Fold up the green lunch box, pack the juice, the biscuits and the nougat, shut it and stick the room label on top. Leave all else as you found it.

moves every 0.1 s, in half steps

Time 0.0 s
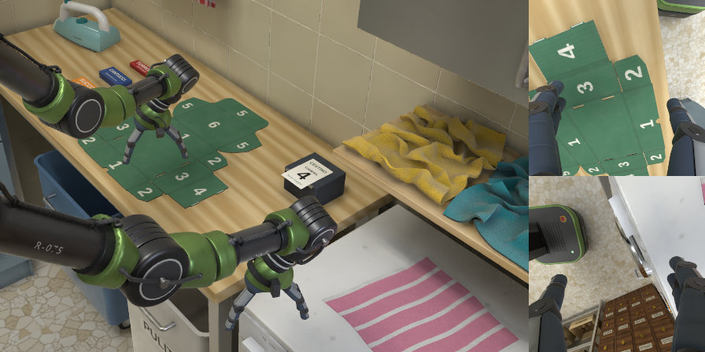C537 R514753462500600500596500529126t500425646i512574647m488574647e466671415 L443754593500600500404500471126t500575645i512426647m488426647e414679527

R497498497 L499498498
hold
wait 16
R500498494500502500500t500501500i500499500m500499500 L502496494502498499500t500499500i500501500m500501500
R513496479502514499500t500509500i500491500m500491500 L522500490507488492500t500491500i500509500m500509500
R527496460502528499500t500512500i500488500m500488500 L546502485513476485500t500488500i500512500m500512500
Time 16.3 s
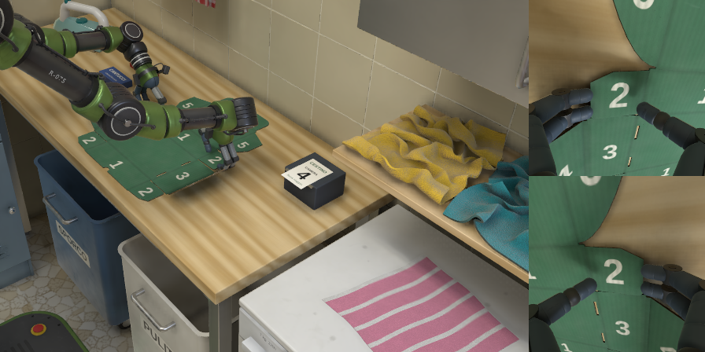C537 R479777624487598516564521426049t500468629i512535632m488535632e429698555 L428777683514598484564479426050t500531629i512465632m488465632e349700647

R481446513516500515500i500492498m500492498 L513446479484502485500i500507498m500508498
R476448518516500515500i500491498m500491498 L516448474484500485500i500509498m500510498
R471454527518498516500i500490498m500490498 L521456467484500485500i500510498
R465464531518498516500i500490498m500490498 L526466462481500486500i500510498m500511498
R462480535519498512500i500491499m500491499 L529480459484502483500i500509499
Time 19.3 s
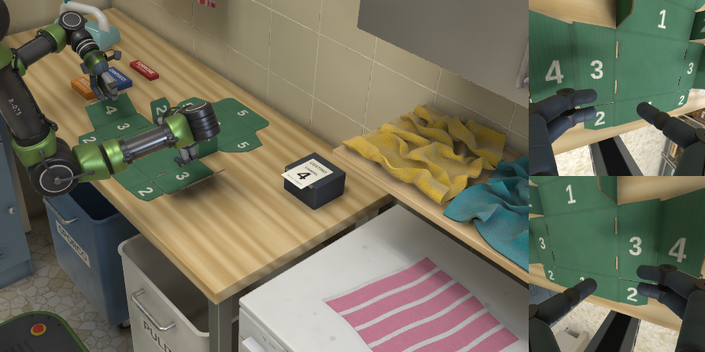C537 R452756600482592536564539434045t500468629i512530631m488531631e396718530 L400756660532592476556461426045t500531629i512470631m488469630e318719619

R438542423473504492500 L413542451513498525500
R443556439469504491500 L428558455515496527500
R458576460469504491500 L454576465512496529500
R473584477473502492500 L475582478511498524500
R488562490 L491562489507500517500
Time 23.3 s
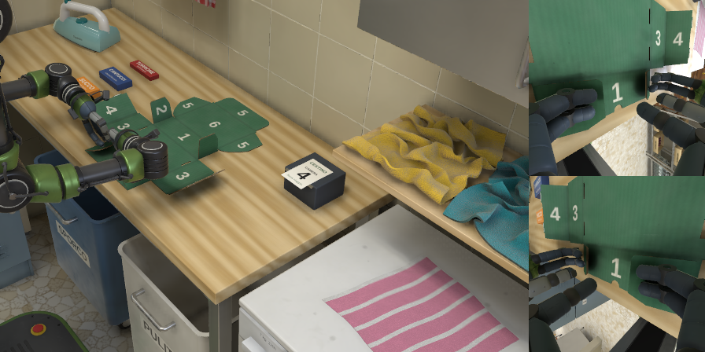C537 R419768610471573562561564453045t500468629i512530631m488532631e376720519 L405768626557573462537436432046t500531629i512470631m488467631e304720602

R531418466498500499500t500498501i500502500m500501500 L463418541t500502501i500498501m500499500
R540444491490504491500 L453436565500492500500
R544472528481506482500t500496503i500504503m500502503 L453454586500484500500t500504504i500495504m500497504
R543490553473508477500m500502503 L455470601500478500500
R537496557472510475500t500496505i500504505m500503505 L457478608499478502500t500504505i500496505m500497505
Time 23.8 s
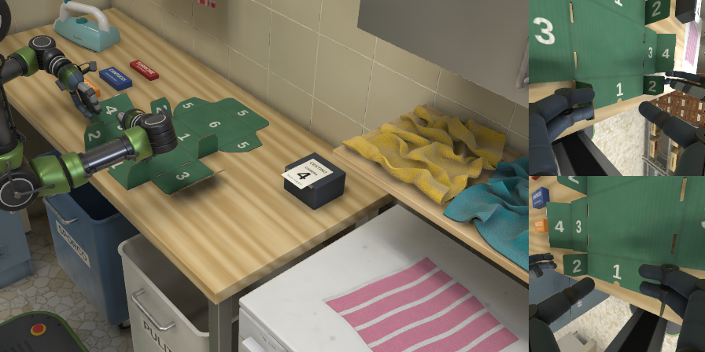C537 R428755610480581555565553445052t500465632i512534633m488534633e379720522 L396752642560573466542436436053t500535632i512466634m488465634e305720602

R534496554473510473500 L460486611499476502500t500504504i500497504m500497504
R530498547473510473500t500497505i500504505m500504505 L466490613500476500500t500504505i500497505m500497505
R525506541473510473500 L472498615496482501500t500503504i500497504m500497504
R522520538472510475500t500497505i500504505m500504505 L479506617494488500500t500503505i500497505m500497505
R521536535472510475500 L492522615491494502500t500503505i500497505m500497505
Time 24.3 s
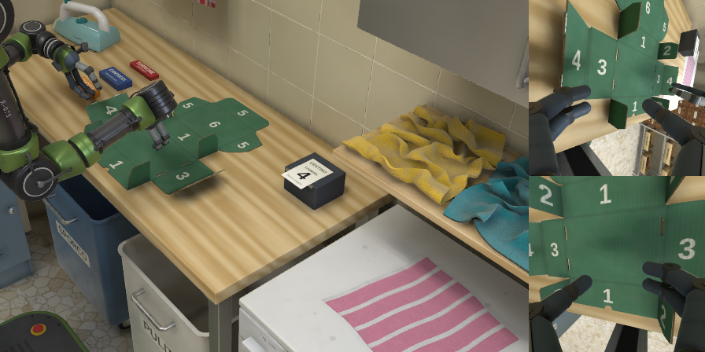C537 R435756620499593538568528432060t500461637i512538639m488539639e386720529 L389750666564572474551435444062t500540638i512461640m488461640e311720614

R519552533473510473500t500496505i500503505m500503505 L502538605491496502500t500503505i500497505m500497505
R516566530473510473500 L512562579489496501500t500504505i500497504m500497504
R511572524476508476500 L515576546491494502500m500498503
R506566514484506483500 L511560518494496500500
R501554502492502491500
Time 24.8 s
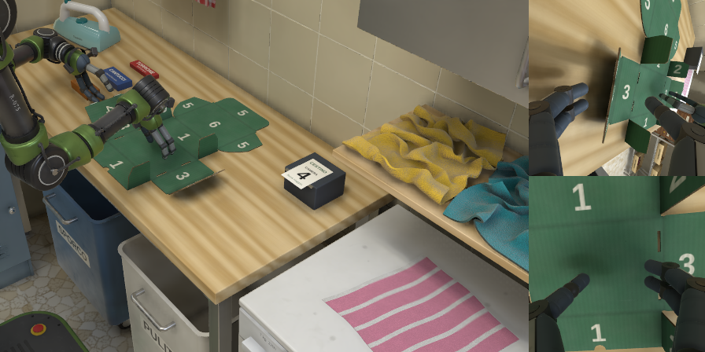C537 R440771628521597515565498424069t500456643i512542644m488542644e389719535 L391764686565570470553430452073t500546645i512456646m488455646e317716631

R499536498
R499522496 L501498496
R499512498
hold
hold
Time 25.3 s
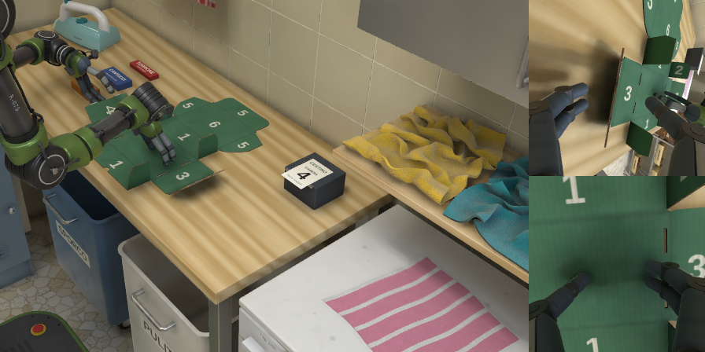C537 R440776628522596514565497424068t500457643i512542644m488543644e389718536 L391765685565570470553430452073t500546646i512456646m488456647e317716632

hold
Rt500500501
Rm500499501
L502498499
R501508496t500499501m500498501
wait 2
L513510483
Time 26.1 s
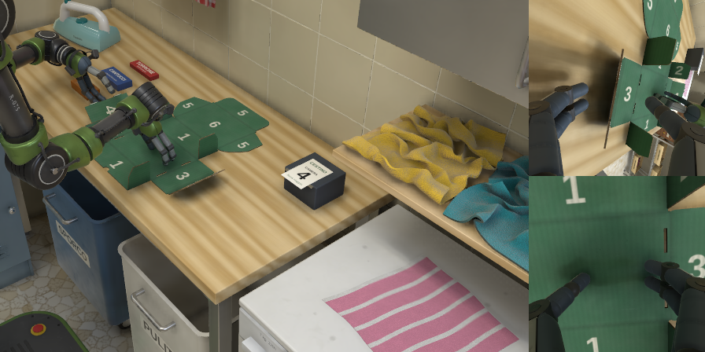C537 R440775627522597515565497424068t500457644i512542644m488543644e389719536 L392765685565570470553430452073t500546646i512456646m488456647e317716632

L526520468
Rt500499500m500498501 L537522455
L540516451
L542506452
L539496453
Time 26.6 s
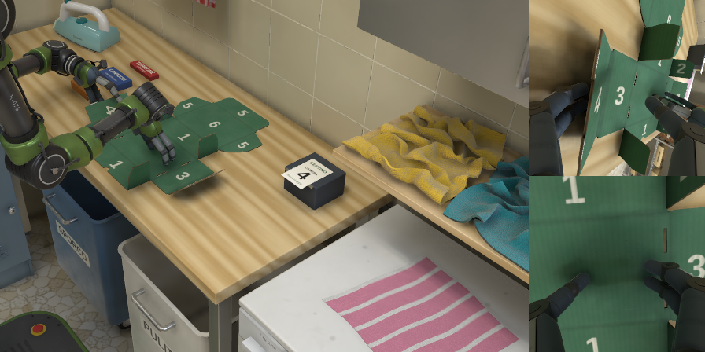C537 R440775627522597514565497424069t500456643i512542644m488542644e389719536 L400768676565570470553430452073t500546646i512456646m488456647e318717627

L530474463
L520454475
L514442481
L514440481500500500500
L517440478m500504500
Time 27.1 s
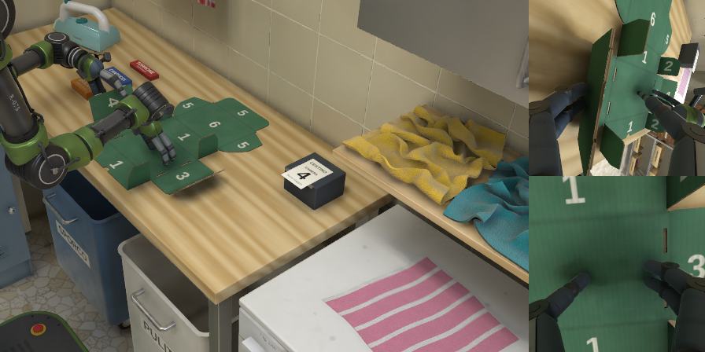C537 R440775627522597514565496424068t500456643i512542644m488542644e389719536 L404758670565571471554431452075t500546646i512456646m488453647e317718622

L523444473
L529450467m500505500
L532458462m500506500
L534464458
L537470455m500506500
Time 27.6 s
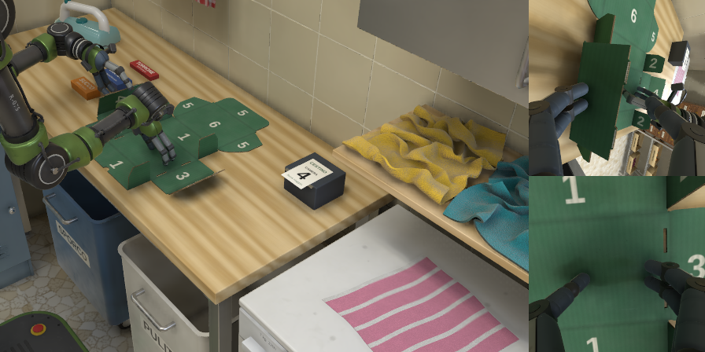C537 R440775627522597514565496424068t500456643i512542644m488542644e389718536 L411748663564571470554431452073t500546646i512456646m488455647e316719618

L539478453
L542486452
L542492450
L537496455
L510496486
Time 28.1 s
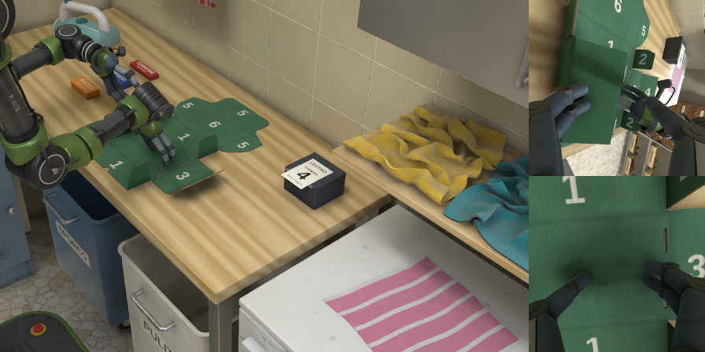C537 R440775627522597514565496424069t500456643i512542644m488542644e389718536 L420745652564571470554431452072t500546646i512456646m488458647e316719614

L480498523m500501500
L458502548m500500499
L452510554m500499500
Rt500501500m500499500 L455524551m500497500
R501502498 L456530547
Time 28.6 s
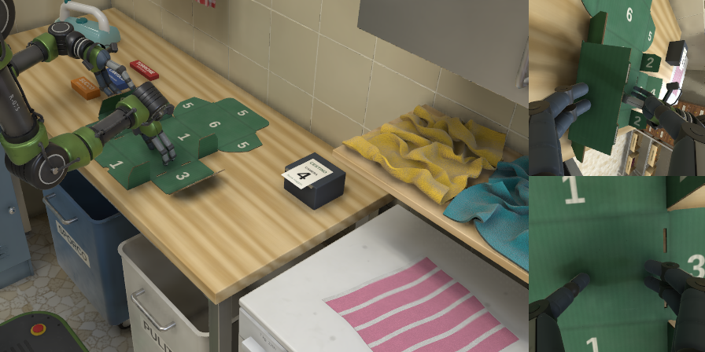C537 R440776627522597514565496424069t500456643i512542644m488542644e389718536 L411747663565570470553430452072t500546646i512456646m488458646e316719617

R504472499 L453522538m500497500
R511438499t500502498i500499499m500498499 L448506528501500502500
R522426503496500505500t500507500i500495500m500495500 L441496507510500507500
R530438503493500510500t500513498i500490499m500491499 L438494490521500515500
R539454503489500515500t500503497i500498498m500498498 L440494478525502520500
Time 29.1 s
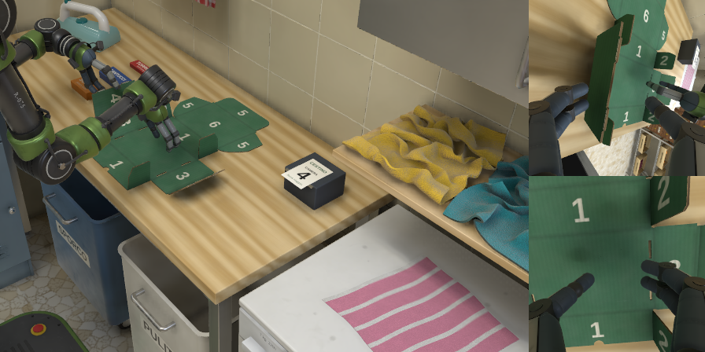C537 R443765628519597512565497424058t500463642i512538644m488538644e392718539 L400749667562574474556435448073t500546646i512456646m488456646e313720615

R543462503489502515500t500505498i500496499m500496499 L445494473527502521500
R547470504489500515500t500495496i500503496m500503496 L448490465523502520500
R547474504489500515500t500499493i500500493m500500493 L450486458519502514500
R547480504487500517500i500500493 L458480437
R546484501487500517500t500502493i500498493m500498493 L471480424505500504500t500497497i500502497m500502497
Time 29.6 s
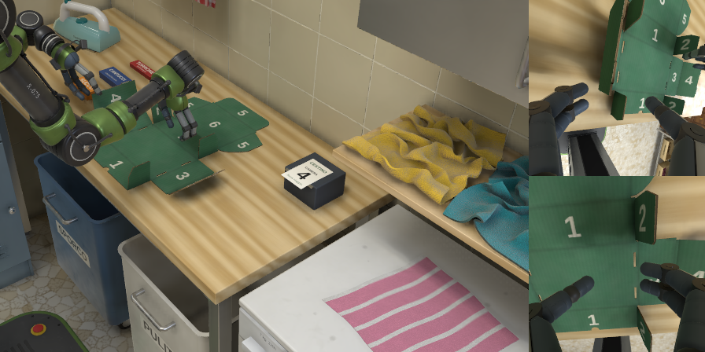C537 R455758629505600502565498424054t500464634i512535636m488535636e404712549 L387746657551585487562453438073t500546646i512456646m488456646e306720603

R546490501489500515500t500504495i500496494m500497494 L490490436512500502500t500495500i500504500m500504500
R548494500489502515500t500505496i500496495m500496495 L504504459521500500500t500497497i500503496m500503496
R549498498489502515500t500505498i500495497m500496497 L513516477527500500500t500496499i500503500m500503500
R551500497489500515500t500504499i500496499m500496499 L515520484527498500500t500489498i500508499m500508499
R550502494489500515500t500505500i500495500m500495500 L515520486529498500500t500497493i500503493m500503493
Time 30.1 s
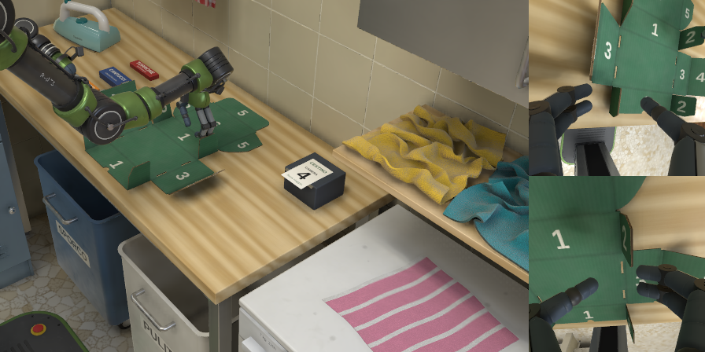C537 R466758629492599493565500424042t500470630i512529631m488530631e417703559 L389748650551586502563464431057t500536643i512463644m488463644e298719593

R548502494490500514500t500502500i500498500m500498500 L515518486530498499500i500502493m500502493
R531500495493500508500t500506498i500496499m500496499 L513518485530500499500t500502493i500499493m500500493
R514498496497500503500t500501500i500498500m500497500 L513520485530500499500t500499493i500502493m500502493
Rt500505498i500497499m500496499 L513520485530498499500t500496493i500504493m500504493
Rt500499501i500499500m500499500 L513520485530498499500t500496495i500504495m500504495
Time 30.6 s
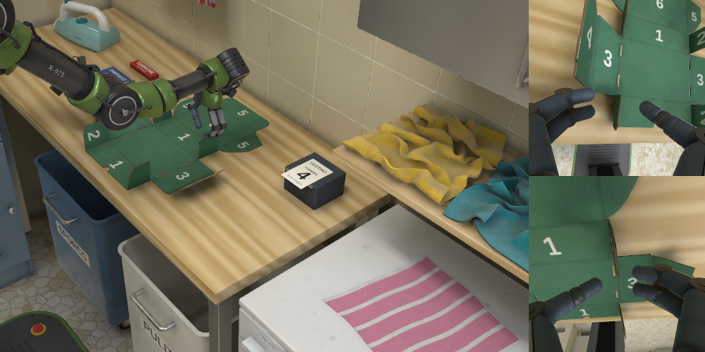C537 R471758628487599489565500424032t500476628i512525630m488525630e425696563 L392753647551583523564481425050t500534631i512468632m488468632e290717589

L513518485530498499500t500495497i500504498m500504498
L513520483529498500500t500495498i500504499m500504499
L515520484529498500500t500496500i500504500m500505500
L515518486529500500500t500498499i500502499m500502499
L509512490519500499500t500493497i500505498m500505498
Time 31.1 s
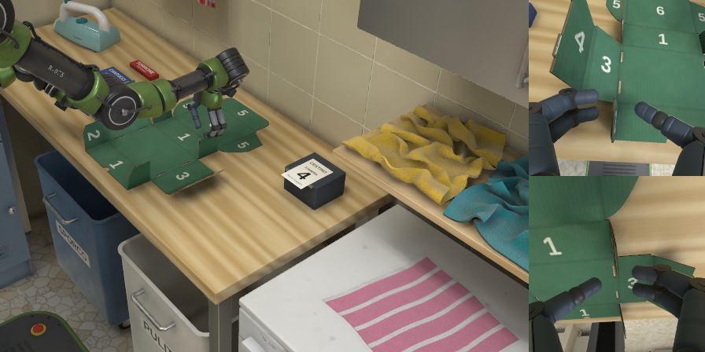C537 R471758628487599489565500424034t500474630i512525630m488525630e425697563 L396757645551576542565499424040t500529629i512472630m488473630e282715590

Lt500497500i500503500m500502500
L499500498502500499500t500496498i500503499m500503499
Lt500501502i500501501m500500501
hold
Li500500501
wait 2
L496500499
hold
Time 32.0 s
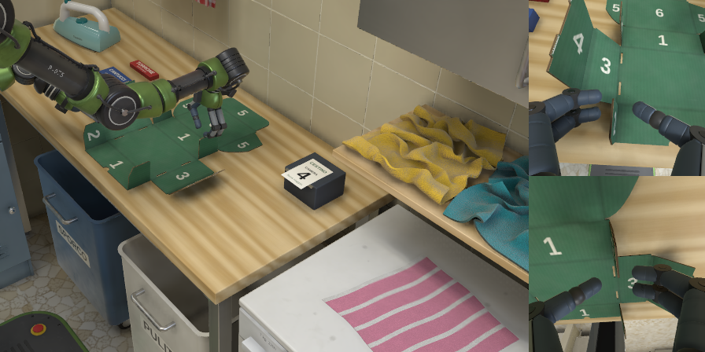C537 R471758628487599489565500424034t500474630i512525630m488525630e425697563 L396758644551574543565500424035t500527630i512475631m488474630e281715590

hold
hold
R501516498t500502500i500498500m500498500 L499514498t500497500i500503500m500503500
R501532498t500503499 L499530498t500497498i500502499m500502499
R501540498t500503500i500497500m500497500 L499540498t500497500i500503500m500503500
R498536499t500502499i500499500m500499500 L499538498t500498499
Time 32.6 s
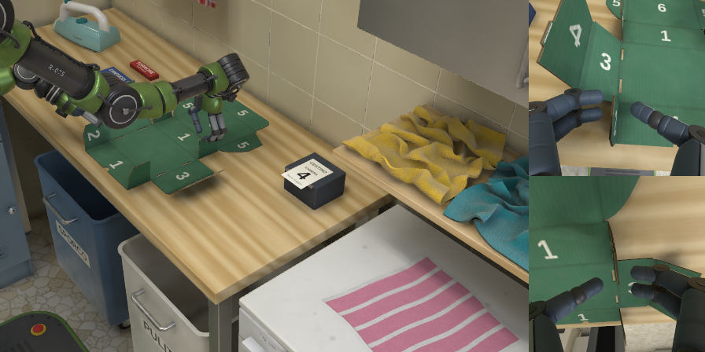C537 R471762628487599489565500424030t500476629i512524630m488523630e426696563 L396761644551574543565500424031t500524629i512477630m488476630e281715590

R498532499500500500500t500506498i500496499m500496499 L499532498t500494498i500504499m500504499
R498526499t500505500i500496500m500495500 L499526498t500496500i500505500m500505500
R499516498t500504501i500496501 L498516499t500496501
Rt500500501i500500501m500500501 L498508499t500499500i500502500m500501500
Rt500506497i500495498m500496498 Lt500493497i500506498m500505498
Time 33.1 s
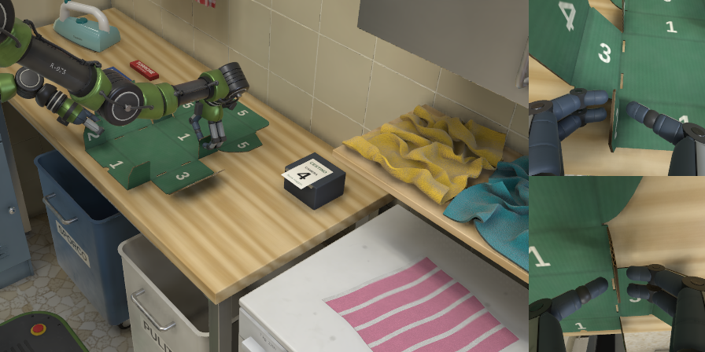C537 R471768628487598489565500424020t500481629i512519631m488518630e427695564 L396768644551574543565500424020t500519629i512482630m488481630e281715591

Rt500503500i500497500m500497500 Lt500499500i500501500m500501500
Rt500504501i500495501m500496501 Lt500496499i500503499m500504499
Rt500503502i500496501m500496501 Lt500498502i500503501m500503501
Rt500504501i500495501m500496501 Li500504501
Rt500505500i500495500m500495500 Lt500497502m500503501
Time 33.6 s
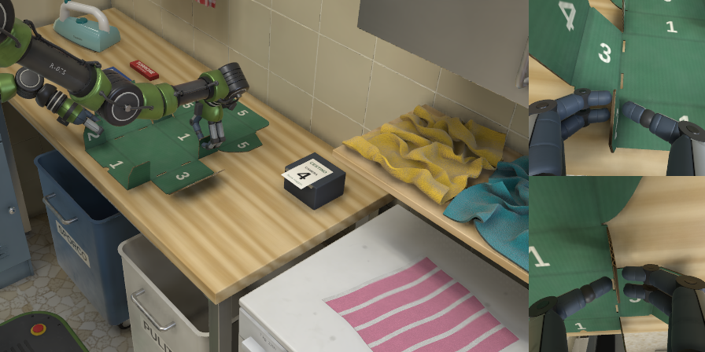C537 R471768628487599489565500424011t500486629i512514631m488514631e427695564 L396768644551574543565500424012t500514628i512486630m488485630e281715591

Rt500505500i500495500m500495500 Lt500496501i500504501m500504501
Rt500505500i500494500m500495500 Lt500496500i500505500m500504500
Rt500505500i500495500m500495500 Lt500495500i500505500m500505500
Rt500501500i500497500m500499500 Lt500495500i500505500m500505500
Rt500505496i500497497m500496497 Lt500500501i500501500m500505500
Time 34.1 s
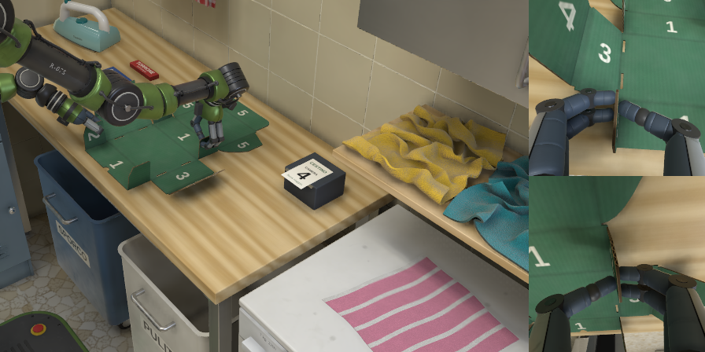C537 R471768628487599489565500424000t500492630i512508632m488509631e427695564 L396768644551574543565500424001t500509630i512491631m488491630e281715591

Rt500509493i500493495m500493495 Lt500501499i500500499m500505500
Rt500513490i500490493m500490494 Lt500495496i500505497m500502498
Lt500489492i500508495m500505496
Lt500485490i500511494m500507494
Lt500487491
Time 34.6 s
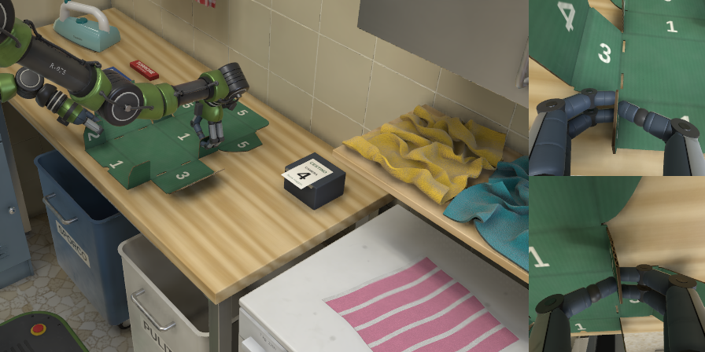C537 R471768628487598489565500424000t500493628i512507630m488508630e427695564 L396768644551574543565500424000t500507628i512492630m488493630e282715591

R499500498501500498500t500511493 L499502498499500502500t500488492
R497504497504500495500 L502504501496500505500
R491502495512500487500 L507502504490500514500
R486498492519500479500 L512500508481500521500
R481498486523500472500 L514498510475500528500
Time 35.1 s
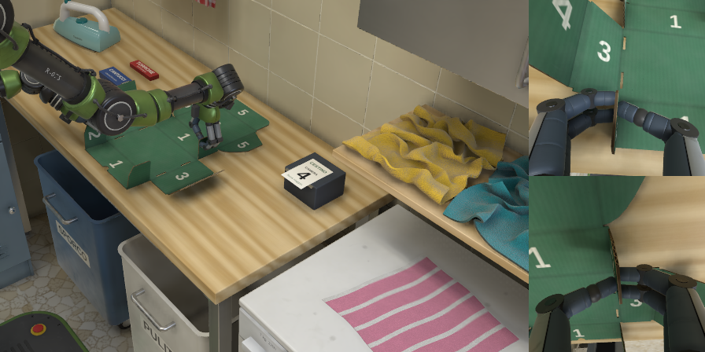C537 R470768628494600495565500424000t500493628i512508630m488508629e422700560 L397768645546580539565500424000t500507628i512492630m488493629e286717593

R482498484526500470500 L515498513474500532500
R482498484528500469500 L516500515474500532500
R479500485528500471500 L517502513474500532500
R479502485526500470500 L517502513472500531500
R479504485526500468500 L517504513471500533500t500489493m500510494
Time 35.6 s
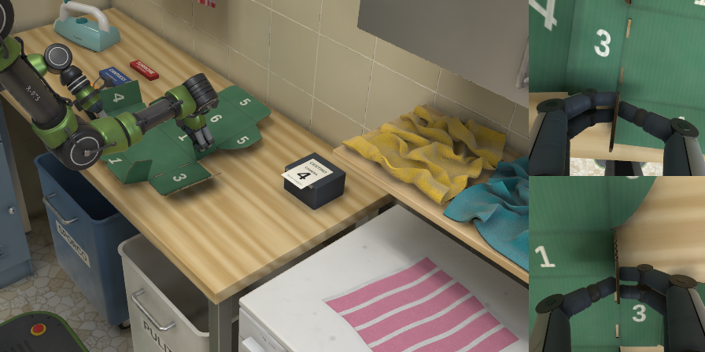C537 R467768625517597515565500424000t500493628i512509631m488508629e405713545 L400768647525594521565500424000t500507627i512493629m488492630e302720602

R479506485526500468500i500489493 L517506513471500533500
R477508485528500469500 L517508513471500533500
R477510485528498471500 L517510513472500531500
R479514485528498471500 L515512513474500532500
R479516485526498470500 L515514511474500532500
